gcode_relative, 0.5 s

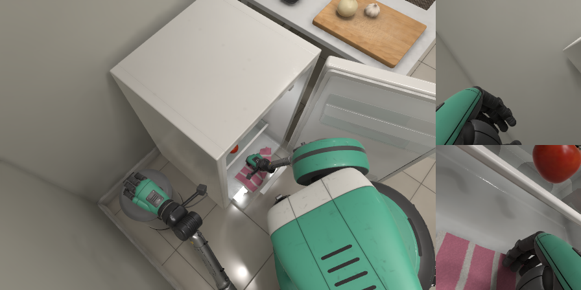R 277 -464 114, -5 8 -100, 50 -86 -9, 36, tips 15 21 124, 21 72 126, 4 73 126, -13 73 122, -27 74 110. L 691 -209 804, 55 -46 -70, -54 44 -72, 20, tips 15 -29 125, 21 -64 125, 4 -64 125, -12 -65 122, -28 -68 109. Camera 425 42 1637, 2 -40 -92, -100 5 -5

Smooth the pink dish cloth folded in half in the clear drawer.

T1 G91 G1 X0.5 Y2.0 Z-10.7 A0.2 B0.1 C1.2 S36.1
T2 G91 G1 X0.0 Y0.0 Z0.0 A0.0 B0.0 C0.0 S20.3
